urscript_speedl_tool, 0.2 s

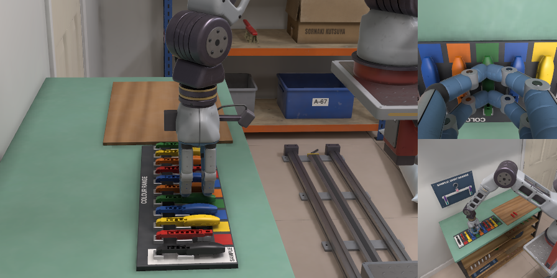R -11 471 931, 0 100 0, 9 0 -100, 0, tips 19 -5 146, 18 5 145, -18 6 145, -18 -5 145. Base. Camera 511, 1 38 92, 100 -2 0

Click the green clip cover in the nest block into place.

speedl(in_tool([0.003, 0.003, 0.017, 0.00, 0.00, 0.00]), a=5)
rq_move(255)
set_thumb([0.000, -0.024, 0.014])
set_index([0.000, 0.033, 0.020])
set_middle([0.000, 0.036, 0.020])
set_ring([0.000, -0.035, 0.020])
set_base([0.000, 0.000, 0.00])
